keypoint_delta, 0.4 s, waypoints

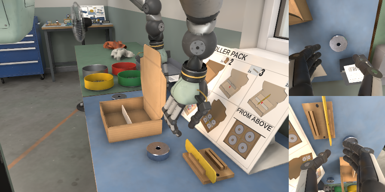R 105 325 564, -7 99 15, -95 -2 -30, 31, tips 0 -25 145, 23 24 147, 0 24 147, -23 24 147. L 67 343 984, 11 99 0, -4 0 100, 85, tips 0 52 145, 23 -50 147, 0 -50 147, -23 -50 147. Base. Camera 1234, 0 39 92, 100 1 0

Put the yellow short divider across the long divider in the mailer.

R524504488498498502507499505t500500500i500500500m500500500r500500500 L500501500499499496499499505t500500500i500500500m500500500r500500500 B500500500
